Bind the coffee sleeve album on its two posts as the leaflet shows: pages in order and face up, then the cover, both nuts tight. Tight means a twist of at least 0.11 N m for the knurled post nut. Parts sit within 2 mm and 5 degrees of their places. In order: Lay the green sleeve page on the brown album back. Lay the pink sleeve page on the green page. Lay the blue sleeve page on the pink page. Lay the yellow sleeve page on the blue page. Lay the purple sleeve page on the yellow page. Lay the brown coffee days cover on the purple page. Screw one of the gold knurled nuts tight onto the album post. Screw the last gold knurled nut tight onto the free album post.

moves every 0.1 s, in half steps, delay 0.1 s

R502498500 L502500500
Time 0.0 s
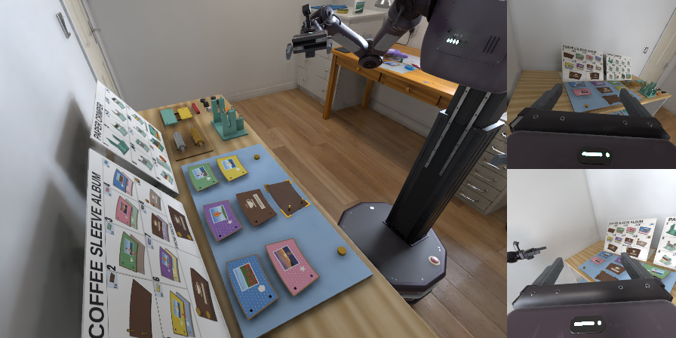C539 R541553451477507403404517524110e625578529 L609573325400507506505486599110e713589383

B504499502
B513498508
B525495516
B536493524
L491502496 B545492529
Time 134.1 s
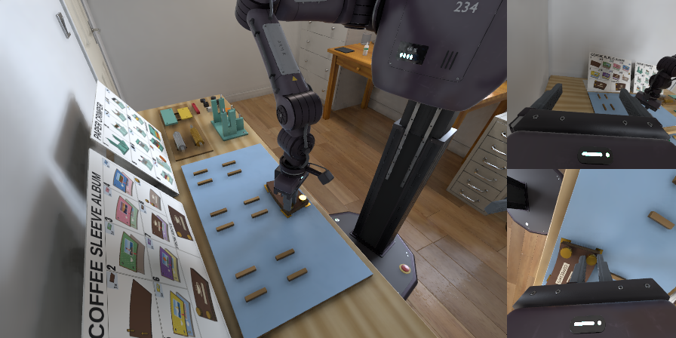C539 R523632369500600500428500431020e503519426 L590573297401507484484486598110e679589376

R502500501500604500500
R501500503500604500500
R501500503500606500500
R501500503500606500500e499522508
R502500501500606500500
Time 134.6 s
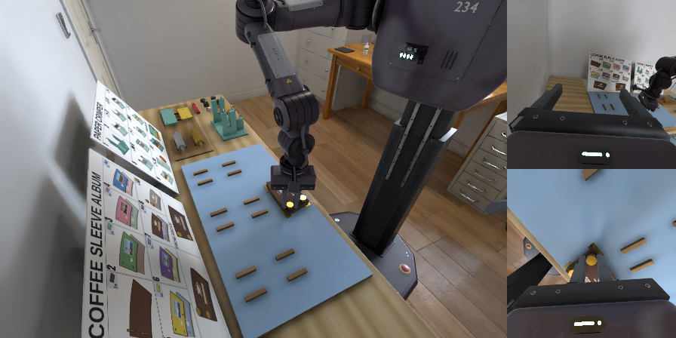C539 R523632369500600500403500524020e502527430 L590573297401507484484486598110e679589376

R502500501500604500500
R501500503500604500500
R499500502500606500500
R501500503500606500500
R501500503500604500500e502518505
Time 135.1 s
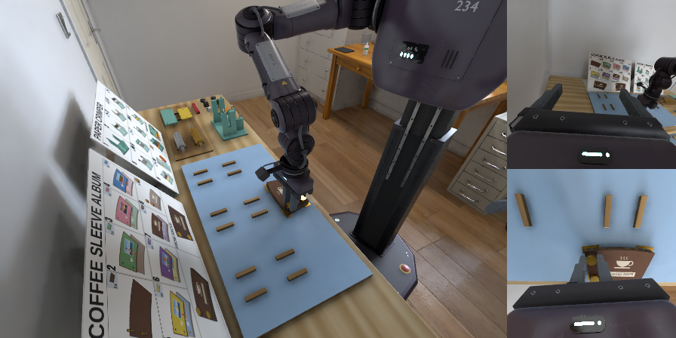C539 R523632369500600500469500595020e502534433 L590573297401507484484486598110e679589376

R501500503500604500500
R501500503500606500500e501508503
R501502503500606500500e501502498
R501502503500604500500e501502498
R501502503500604500500e501500498
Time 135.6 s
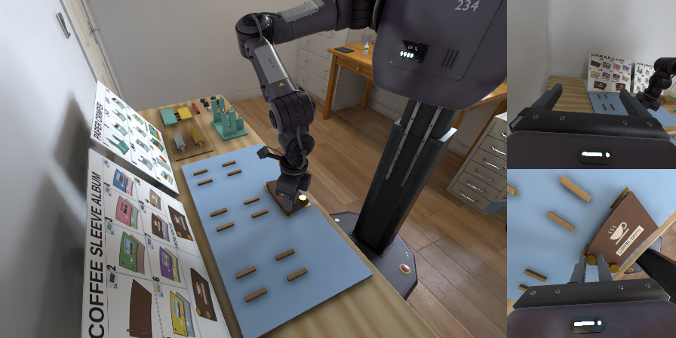C539 R523632369500600500563500577020e502536434 L590573297401507484484486598110e679588376

R501502503500606500500
R501502503500606500500e500502500
R501502503500604500500e501498494
R501502503500604500500e501504498
R501502503500598500515e501500498
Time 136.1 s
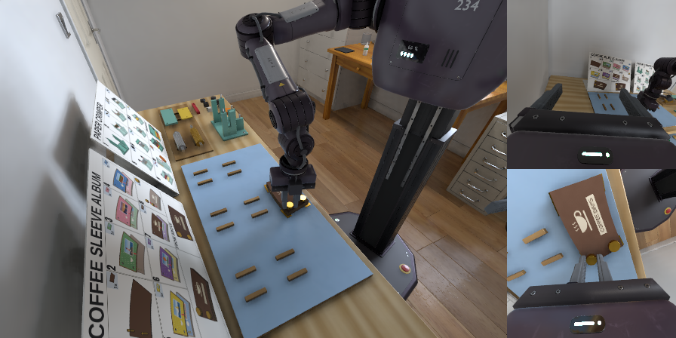C539 R523632368500600500599500488020e502537434 L590573297401507484484486598110e679588376

R501502503500562500509
hold
hold
R502500501500492500500
R502498501500454500500
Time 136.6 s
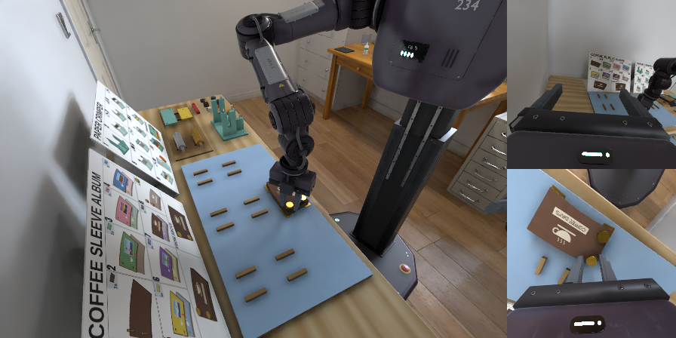C539 R523632369500600500588500453029e502537434 L590573297401507484484486598110e679588376

R501496503500414500500e498476490
R501498503498398499500
R502498501500396500500
R501498503500394500500e500472485
R499498502500394500500
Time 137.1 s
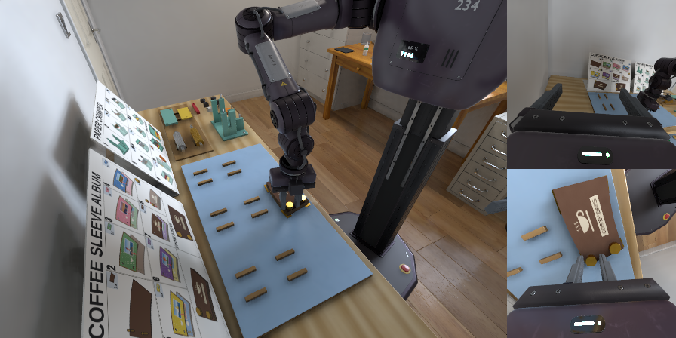C539 R523632369500600500594500534029e502530431 L590573297401507484484486598110e679588376

R499498502500396500500
R502498501498396499500
R503500503498394499500e503474484
R501498503499394502500
R499498502499396502500
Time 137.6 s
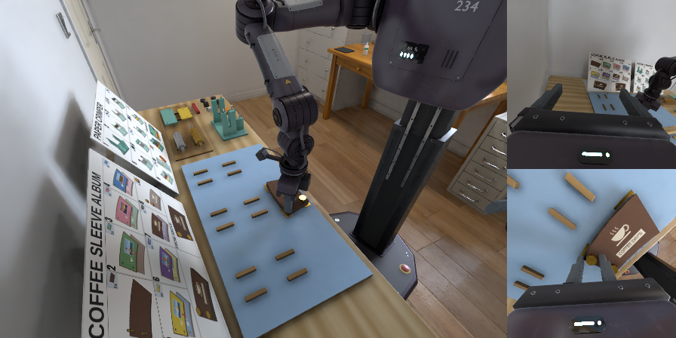C539 R523632369500600500521500598029e502523428 L590573297401507484484486598110e679589376

R500498500500396500500
R501498503500396500500e509472480
R501498503500396500500 Le498494499
R501498503500394500500e506484487
R499498502498394499500
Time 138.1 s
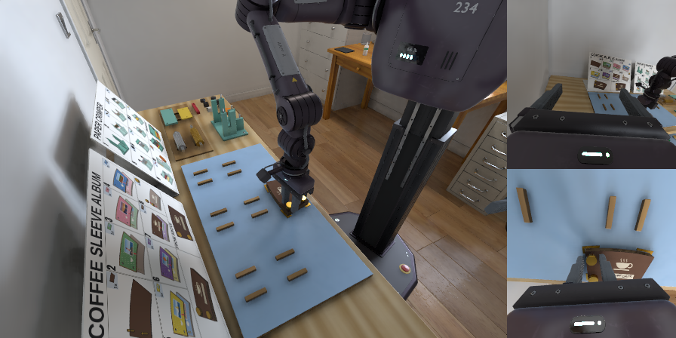C539 R523632368500600500429500570029e504516423 L590573297401507484484486598110e679588376

R500502504498396499500e498504504
R499498502500396500500e500502500
R501498503500396500500e501504498
R502498501500394500500e502498496
R501498503500394500500e502496496
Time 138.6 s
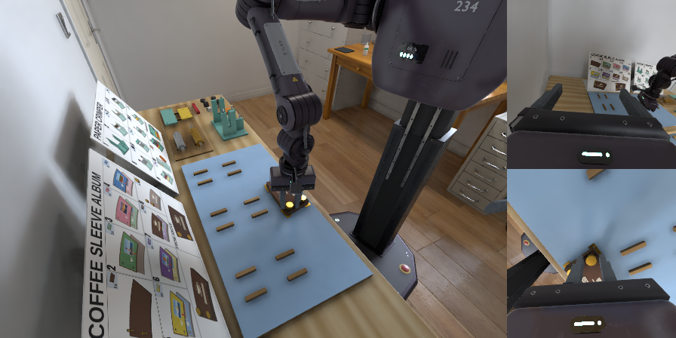C539 R523632369500600500402500478029e504516423 L590573297401507484484486598110e679589376

R501500503500394500500e501500498
R499498502498396499500e500500500
R499498502498396499500e499504502
R499498502500394500500
R501500503500402500500
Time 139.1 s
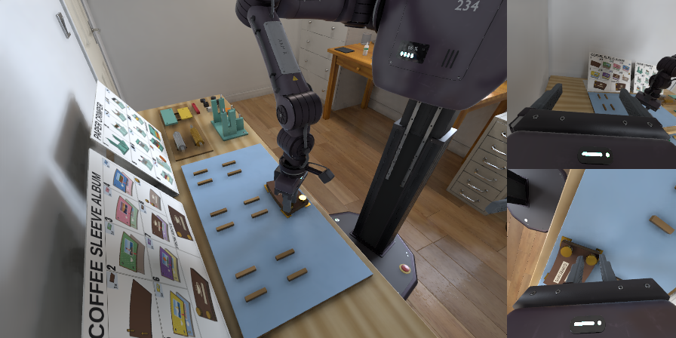C539 R523632369500600500467500406029e505515423 L590573297401507484484486598110e679589376

R502498501500440500500
R501498503500480500500
hold
R501500503500500500485
R501500503
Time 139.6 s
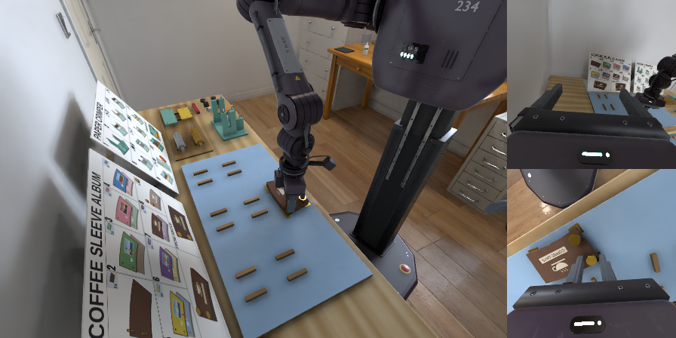C539 R523632369500600500503500400029e505512421 L590573297401507484484486598110e679589376

hold
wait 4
R501498503500500500493
hold
R501498503500500500504
hold
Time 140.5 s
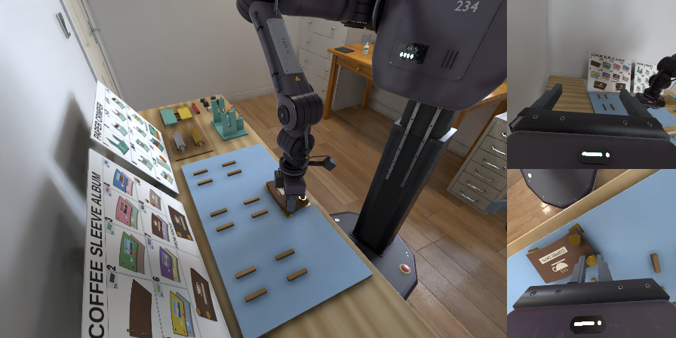C539 R523632369500600500504500400020e505512421 L590573297401507484484486598110e679589376

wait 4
R499498502500546500500
R499500502500590500500
R501500503500604500500
R501498503500604500500
R501500503500604500500
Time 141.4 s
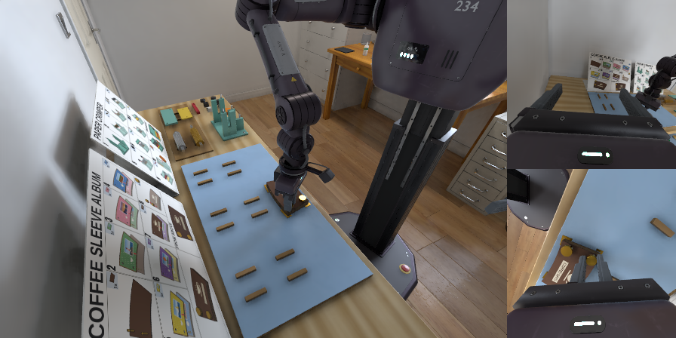C539 R523632368501600500435500424020e503519426 L590573297401507484484486598110e679589376

R501500503500604500500
R501500503500606500500
R501500503500606500500
R501500503500604500500
R501500503500606500500
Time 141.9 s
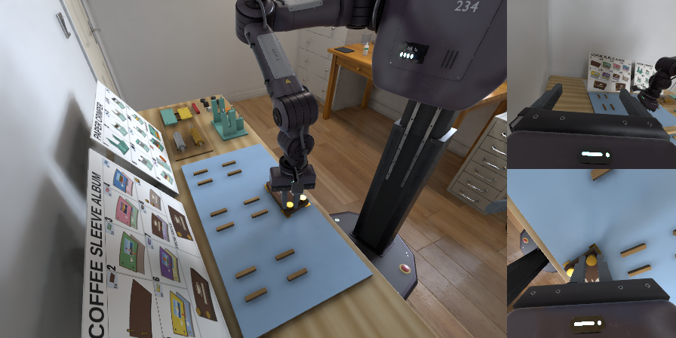C539 R523632369500600500401500514020e502527430 L590573297401507484484486598110e679589376

R501500503500606500500
R501500503500604500500e501522507
R501500503500604500500
R501500503500606500500
R502500501500606500500
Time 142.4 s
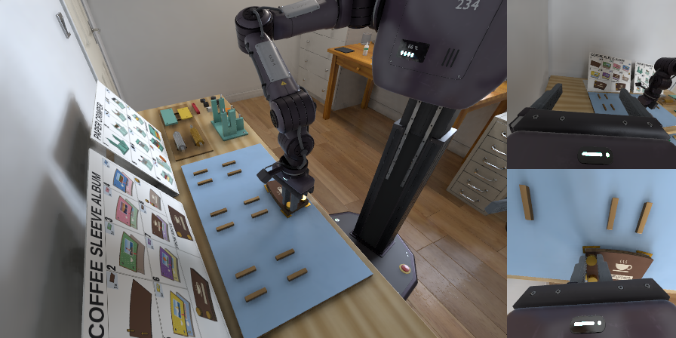C539 R523632369500600499450500587020e502533433 L590573297401507484484486598110e679588376

R502500501501604498500e503522503
R501500503501604498500e502512501
R501500503500606500500e501502498
R501500503500606500500
R501500503500606500500e501496494
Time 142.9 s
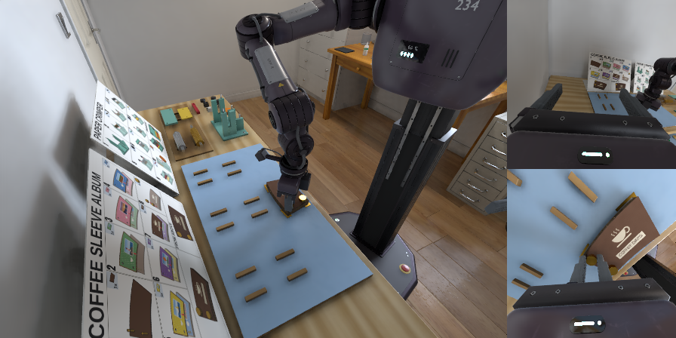C539 R523632369500600500555500583020e502538435 L590573297401507484484486598110e679588376

R501500503500604500500
R502500501500604500500e501496494
R502500501500606500500e500494496
R502500501501606498500
R501500503501606498500e501502498
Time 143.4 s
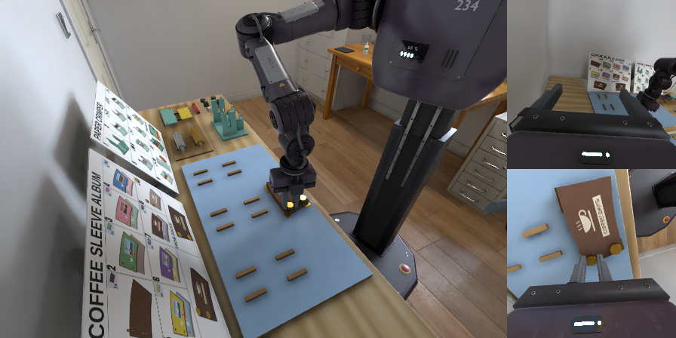C539 R523632369500600500600500498020e502537434 L590573297401507484484486598110e679588376

R501500503500598500514
R501500503500560500509
hold
hold
R501500503500500500500
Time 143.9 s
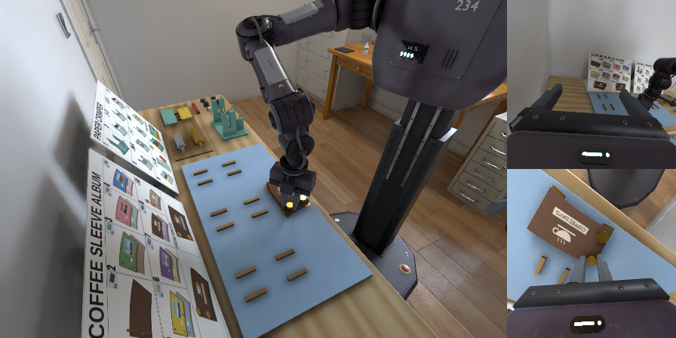C539 R523632369500600500588500453020e502538434 L590573297401507484484486598110e679588376

hold
hold
hold
R500500500500492500500
R500498500500456500500e499486493
R501498503498416499500
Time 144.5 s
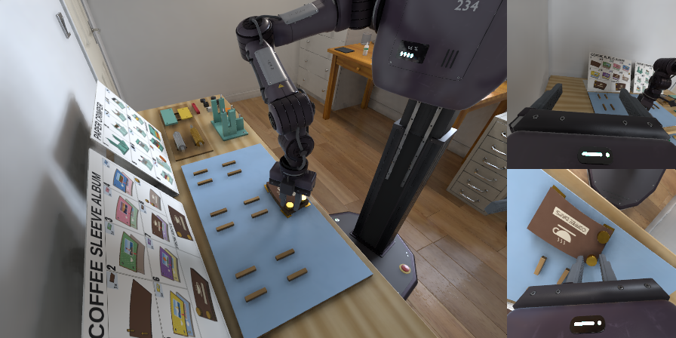C539 R523632369500600500591500459029e502537434 L590573297401507484484486598110e679588376

R501498503498398499500
R501498503500394500500e499474487
R500498500499394502500
R500498500499396502500
R501498503500396500500
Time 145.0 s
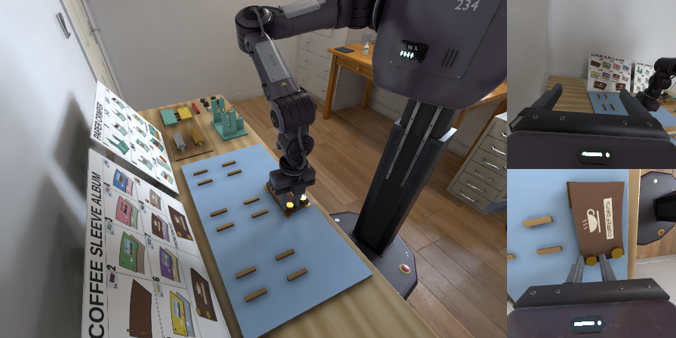C539 R523632369500600500590500543029e502532432 L590573297401507484484486598110e679588376

R501498503500396500500e501474487
R501500503500394500500
R499498502500394500500e504470482
R501498503498396499500
R502498501498396499500
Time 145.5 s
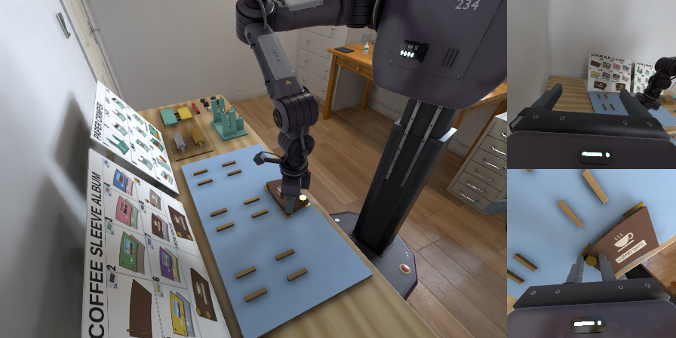C539 R523632369500600500502500600029e502523428 L590574297401507484484486598110e679588376

R501498503500394500500e505470483
R501498503500394500500
R500498500499396502500
R501500503498396499500
R501498503500396500500e502490496
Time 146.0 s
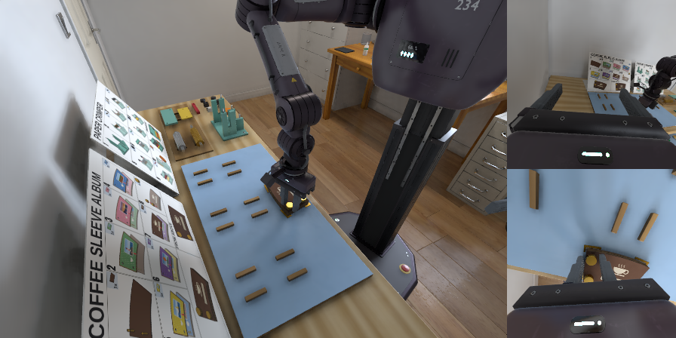C539 R523632368500600500416500555029e504516423 L590573297401507484484486598110e679588376

R499498502500394500500e501504498
R501500503500394500500e501502498
R501500503498396499500e500502500
R501498503498396499500e499504502
R499498502500396500500e502500496
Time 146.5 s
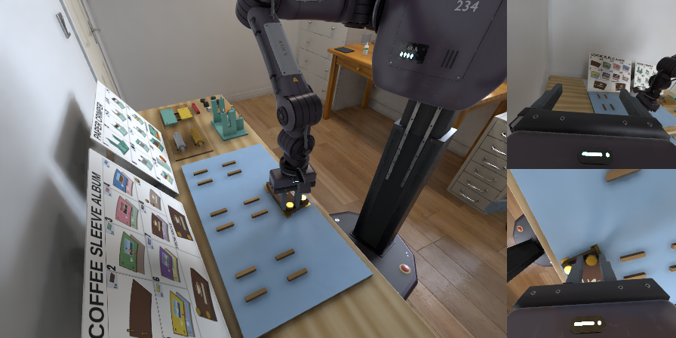C539 R523632369500600500409500459029e504516424 L590573297401507484484486598110e679588376

R501498503500394500500e501504498
R502498501500394500500
R501500503500394500500
R499498502500402500500
R501498503500440500500
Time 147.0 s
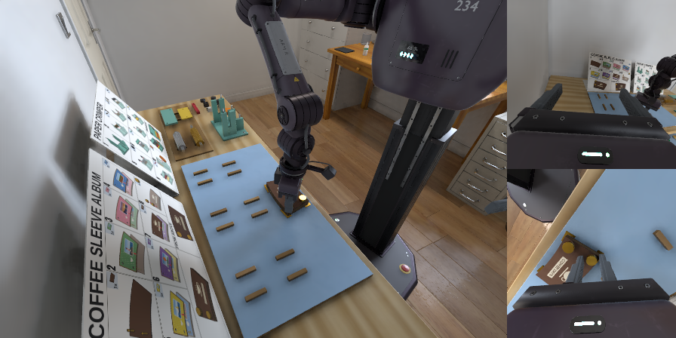C539 R523632369500600500486500401029e506512421 L590573297401507484484486598110e679589376

R501498503498480499500
hold
R499498502500500500471
hold
hold
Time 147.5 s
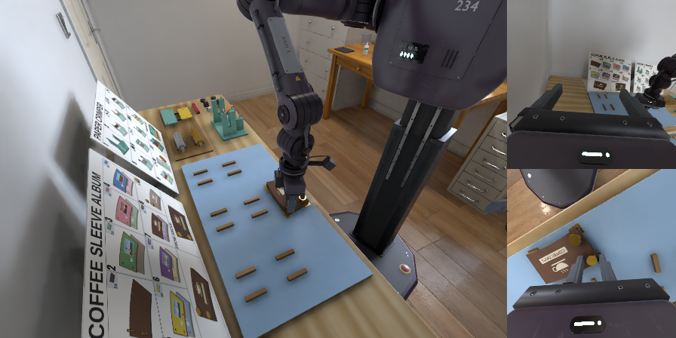C539 R523632369501600500504500400029e506511421 L590573297401507484484486598110e679589376

hold
hold
hold
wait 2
R501500503500544500500
R501500503500586500500
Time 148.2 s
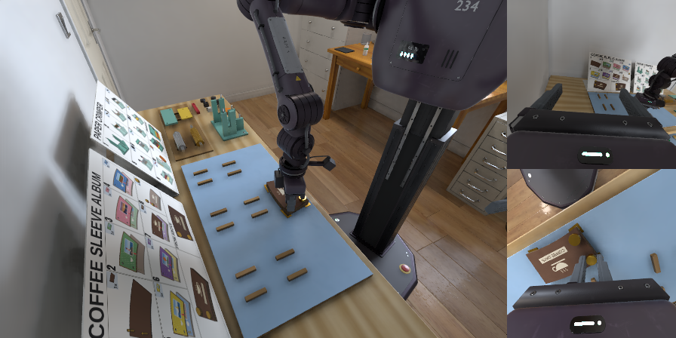C539 R523632368500600500499500400020e505512421 L590573297401507484484486598110e679589376

R501500503500600500500
R501500503500602500500
R501500503500602500500
R501500503500602500500
R501500503500600500500
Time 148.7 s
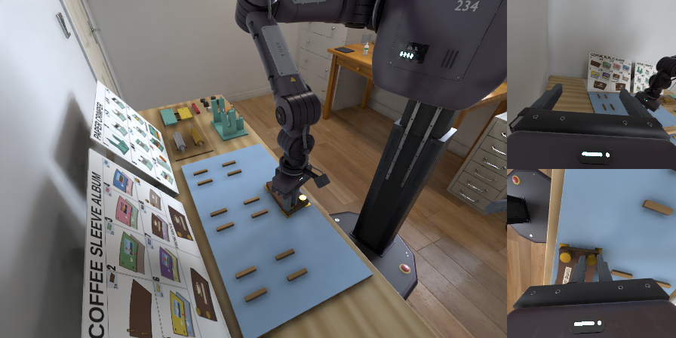C539 R523632369500600500417500444020e503521427 L590573297401507484484486598110e679589376

R501500503500600500500
R501502503500602500500
R501502503500602500500
R501502503500600500500e499520506
R501502503500600500500
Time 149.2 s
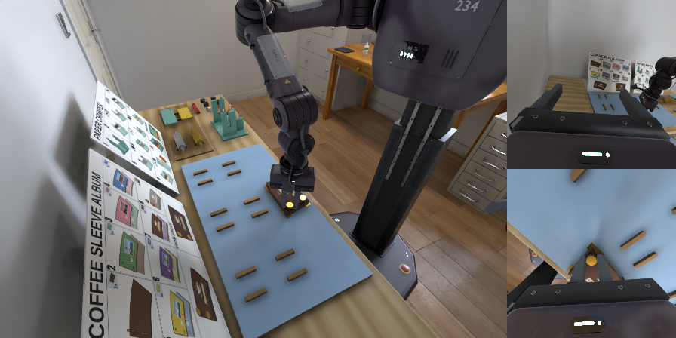C539 R523632369500600499407500536020e502528431 L590573297401507484484486598110e679588376

R501502503501602498500
R501502503501602498500
R501502503500602500500
R501502503500602500500
R501502503500600500500
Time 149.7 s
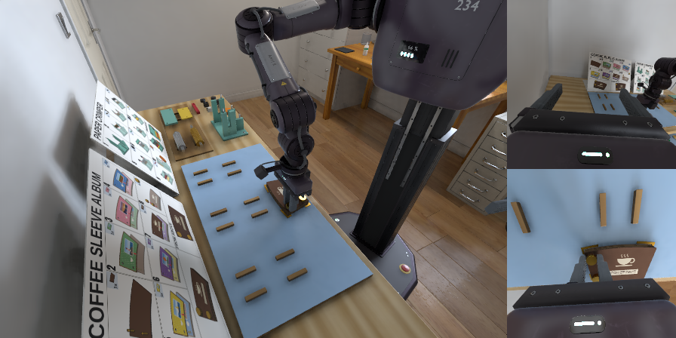C539 R523632369500600500477500597020e502535433 L590573297401507484484486598110e678588376

R501502503500594500500e503518503
R501502503500558500500
R501502503500520500500
hold
hold
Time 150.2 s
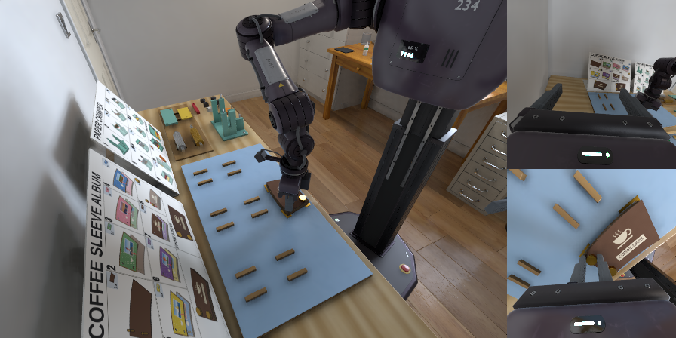C539 R523632369500600500532500595020e502537434 L590573297401507484484486598110e678588376

R501502503500530500500e501496494
R501502503500560500500e500494496
R501502503500570500500
R501502503500572500500e502508501
R501502503500574500500e500494496
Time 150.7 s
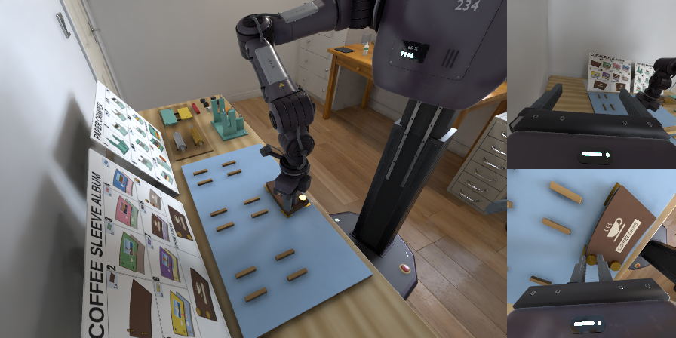C539 R523632369500600500569500573020e502538434 L590573297401507484484486598110e678588376

R501502503500574500500
R501502503500572500500e501508503
R501502503500570500500e501500498
R501502503500554500500e499488493
R502502501500534500500
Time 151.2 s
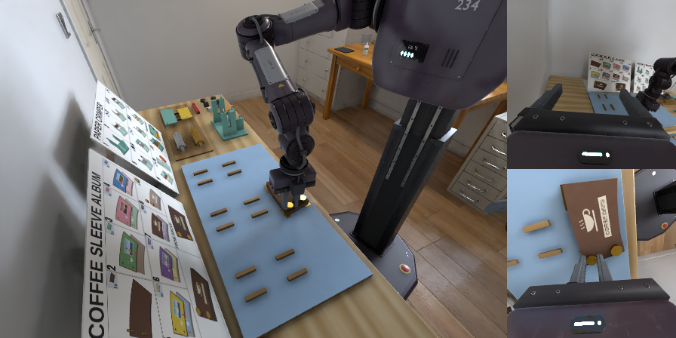C539 R523632369500600500599500514020e502536434 L590573297401507484484486598110e678588376

R502502501500526500500
R502502501498526499500
R502502501498524499500
R501502503501524498500
R501502503501526498500
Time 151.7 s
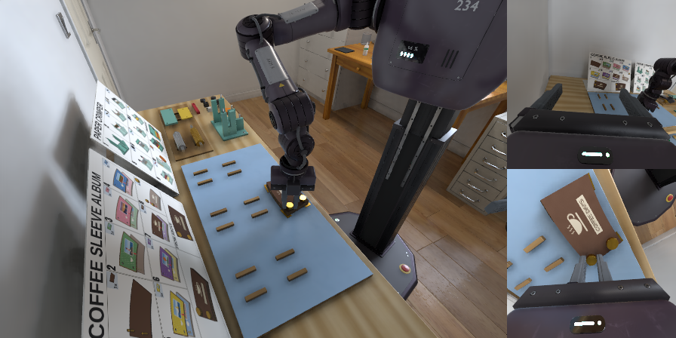C539 R523632369500600500599500490019e502538434 L590573297401507484484486598110e678589376

R501502503500526500500
R502502501500524500500
R504502502500524500500e500494496
R504502502500526500500
R503502503500524500500e499486493
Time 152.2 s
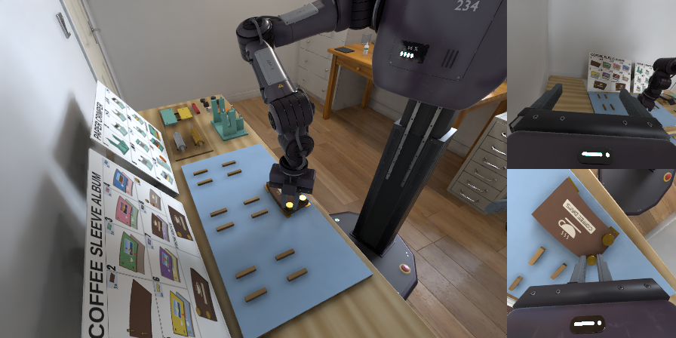C539 R523632369500600500594500467019e502538434 L590573297401507484484486598110e678588376

R503502503500516500500
hold
hold
R503502503501516498500
R503502503501528498500
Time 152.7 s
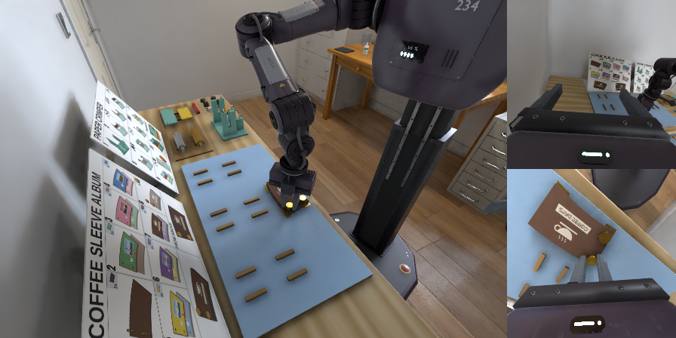C539 R523632369500600500590500457019e502536434 L590573297401507484484486598110e678588376

R503502503500520500500
hold
hold
R501498503500500500500
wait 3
R501498503500500500514
R501498503500500500510
hold
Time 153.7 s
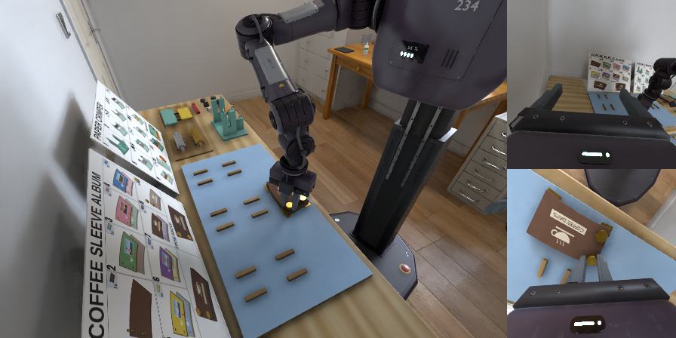C539 R523632369500600500585500447019e502537434 L590573297401507484484486598110e679588376

hold
hold
hold
R500500500500498500500
R502500501500468500500
